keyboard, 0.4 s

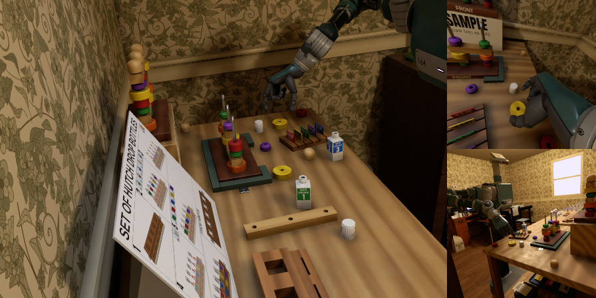R 124 502 1235, -15 91 -38, -94 -2 33, 44, tips 15 6 124, 15 87 126, 7 43 74, -10 40 66, -21 39 59. Base. Camera 572, -5 45 89, 100 10 0

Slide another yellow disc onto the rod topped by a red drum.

> d2 f10 w3 e1
